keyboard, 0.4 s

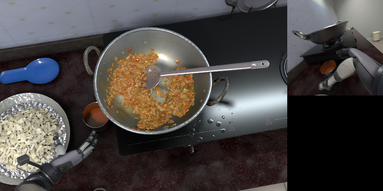R -206 862 211, 1 36 93, 100 -6 1, 81, tips 12 -16 100, 18 95 101, 3 95 102, -11 96 99. Camera 1000, -1 93 36, 100 1 0

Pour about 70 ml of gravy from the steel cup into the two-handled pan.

> d1 f6 w1 k1 e3 j2
